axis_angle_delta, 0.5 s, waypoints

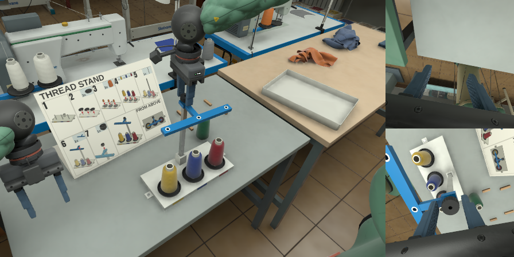R 663 -78 304, 0 0 -100, 99 -12 0, 41. L 607 340 183, -43 0 -90, 0 -100 0, 63. Base. Camera 164 304 745, 57 -48 -67, -59 -80 8

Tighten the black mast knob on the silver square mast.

right position: 0.0 0.0 0.0; rotation: 0.00 0.00 1.00 63.3
left position: 0.1 -0.1 0.0; rotation: 0.99 -0.05 -0.12 0.2
base: 0.0 0.0 0.0
